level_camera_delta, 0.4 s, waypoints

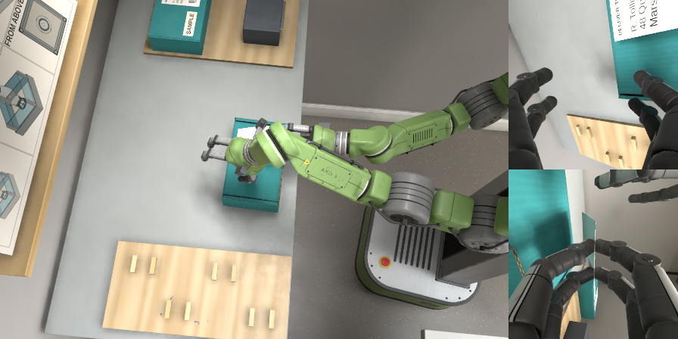R 53 1146 495, -98 17 13, -17 -98 2, 0, tips 18 -3 146, 18 8 146, -18 6 146, -18 -5 145. L -69 1113 422, -45 87 19, 81 49 -33, 89, tips 18 52 147, 18 -53 147, -18 -53 147, -18 53 147. Base. Camera 1287, 0 94 34, 100 0 0

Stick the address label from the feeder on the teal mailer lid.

R500500502500500500500t500513493i500483492m500483491r500515492 L501500501500500500501t500500500i500500500m500499500r500500500 B500500500
